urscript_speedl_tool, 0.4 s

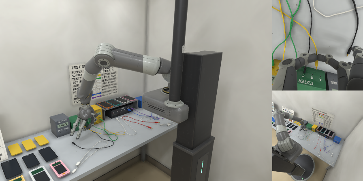R -334 665 1214, 0 100 7, -58 6 -81, 0, tips 0 -13 158, 30 113 166, 0 7 160, -30 113 166. Base. Camera 721, 0 30 96, 100 -1 0

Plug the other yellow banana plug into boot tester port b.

speedl(in_tool([-0.116, -0.015, 0.059, 0.02, 0.01, 0.28]), a=5)
rq_move(254)
set_thumb([0.000, 0.000, 0.000])
set_index([0.000, 0.000, 0.000])
set_middle([0.000, 0.000, 0.000])
set_ring([0.000, 0.000, 0.000])
set_base([0.000, 0.000, 0.000])
